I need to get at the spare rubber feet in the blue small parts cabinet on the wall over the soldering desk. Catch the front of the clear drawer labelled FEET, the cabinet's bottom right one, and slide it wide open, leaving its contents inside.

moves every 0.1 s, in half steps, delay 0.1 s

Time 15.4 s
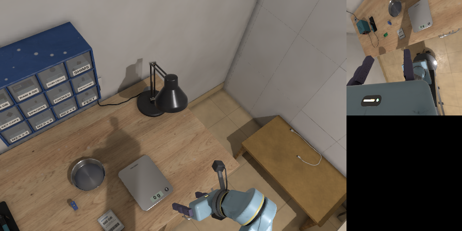C558 R538704310450578538582529550072e557695216

hold
R500496500
R500482500e500482500
R500466500e500464500
R500454500e500456500
R500446500e499458504
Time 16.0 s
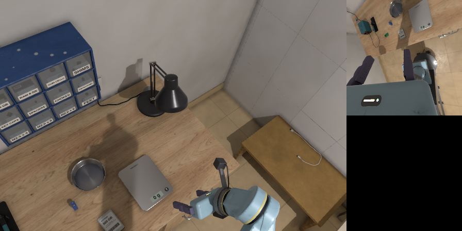C558 R538697310449577538582529550072e557689216

R500454500e500460503
R500462500e500460500
R500462500e500460500
R500460500e500460500
R500464500e501460498
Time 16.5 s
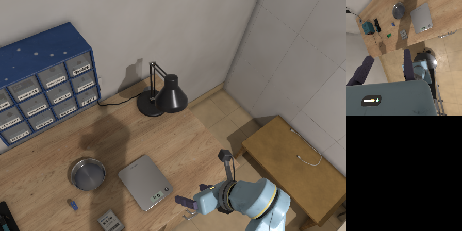C558 R538685310450578538582529550072e557678217

R500474500e499460494
hold
hold
hold
hold
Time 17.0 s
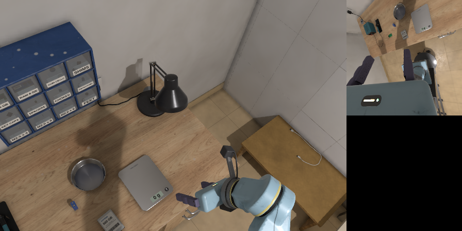C558 R538681310450578538582529549072e557673216

R500498500
R498500503
R492508511499500504500
R484518523497502508500
R475530536498504510500
R467538548498504513500
